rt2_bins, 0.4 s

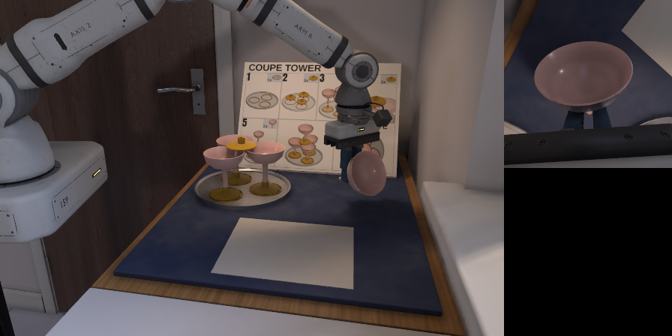R 734 96 82, 1 -1 -100, -84 -55 0, 11. Camera 582 -761 422, -6 93 -35, 100 6 -2

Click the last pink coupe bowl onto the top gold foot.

0 75 146 164 100 109 139 238
